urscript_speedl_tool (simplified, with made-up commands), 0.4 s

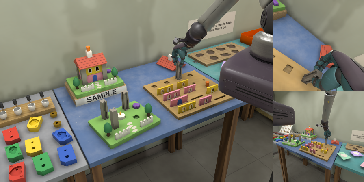R 194 584 1205, 0 100 1, -47 0 88, 19, tips 15 28 125, 24 62 126, 7 62 126, -10 40 66, -21 39 60. Base. Camera 671, -2 52 85, 100 4 0

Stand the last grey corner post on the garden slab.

speedl(in_tool([0.001, 0.001, -0.015, 0.00, 0.00, 0.00]), a=5)
rq_move(246)
set_thumb([0.004, 0.023, -0.007])
set_index([-0.002, -0.001, -0.003])
set_middle([-0.002, 0.000, -0.003])
set_ring([0.000, -0.001, -0.007])
set_little([0.002, -0.001, -0.007])
set_base([0.000, 0.000, 0.000])
